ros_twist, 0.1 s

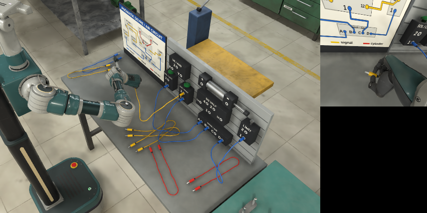R 599 14 40, 19 39 -90, 89 -45 -1, 0, tips 18 35 106, 19 56 108, 7 45 62, -10 41 56, -22 41 51. Base. Camera -73 -1115 1277, 41 53 -74, 79 -61 0

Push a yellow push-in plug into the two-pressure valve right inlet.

twist: {linear: {x: 0.005, y: -0.172, z: 0.135}, angular: {x: 0.00, y: 0.06, z: -0.64}}
gripper: {position: 0.000}
thumb: {thumb_x: 0.004, thumb_y: 0.014, thumb_z: -0.004}
index: {index_x: 0.002, index_y: -0.016, index_z: -0.005}
middle: {middle_x: 0.000, middle_y: 0.000, middle_z: 0.000}
ring: {ring_x: 0.000, ring_y: 0.011, ring_z: -0.005}
little: {little_x: 0.000, little_y: 0.000, little_z: 0.000}
cmd_vel: {linear: {x: 0.000, y: 0.000}, angular: {z: 0.00}}
